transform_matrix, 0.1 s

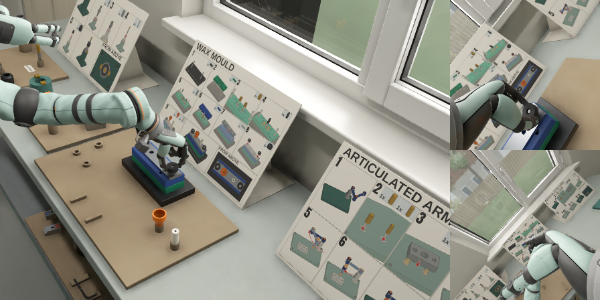R 351 99 502, 20 96 -17, 88 -26 -40, 81, tips 13 -10 103, 18 89 104, 3 90 105. L 623 160 101, 0 1 -100, -99 -16 0, 14, tips 13 -20 104, 13 -57 105, 6 -38 53. Camera 419 -736 827, 28 76 -59, 95 -29 9
right matrix: 0.427 0.881 0.201 0.351 0.073 -0.255 0.964 0.099 0.901 -0.397 -0.174 0.502; gripper: 0.081; thumb: 0.013 -0.010 0.103; index: 0.018 0.089 0.104; middle: 0.003 0.090 0.105
left matrix: 0.156 -0.988 -0.001 0.623 -0.988 -0.156 0.007 0.160 -0.008 0.000 -1.000 0.101; gripper: 0.014; thumb: 0.013 -0.020 0.104; index: 0.013 -0.057 0.105; middle: 0.006 -0.038 0.053

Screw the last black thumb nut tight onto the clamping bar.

right matrix: 0.427 0.882 0.202 0.352 0.073 -0.256 0.964 0.100 0.901 -0.397 -0.174 0.502
left matrix: -0.310 -0.951 -0.003 0.624 -0.951 0.310 -0.001 0.160 0.002 0.002 -1.000 0.101; gripper: 0.000; thumb: 0.014 -0.033 0.101; index: 0.014 -0.043 0.101
